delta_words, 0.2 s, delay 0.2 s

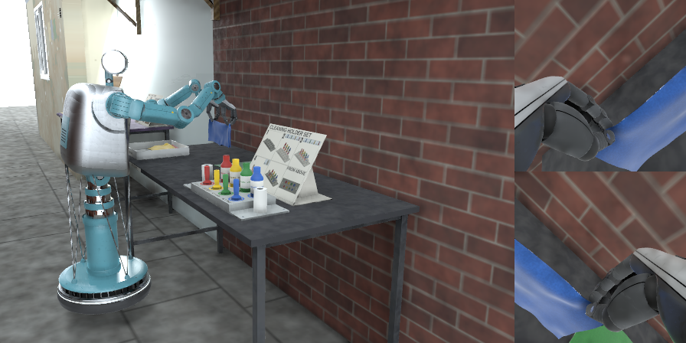R -158 318 2602, -1 100 -1, 86 1 52, 1, tips 16 41 123, 20 57 125, 4 55 124. L -260 318 2774, -1 100 -1, -86 -1 -51, 0, tips 17 -42 122, 22 -58 124, 5 -55 123. Base. Camera 532, 0 22 98, 100 0 0

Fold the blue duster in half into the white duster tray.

R right 0 close 1t503521491i500484493m500495498 L right 0t501482492i499515494m500504498 B500500500
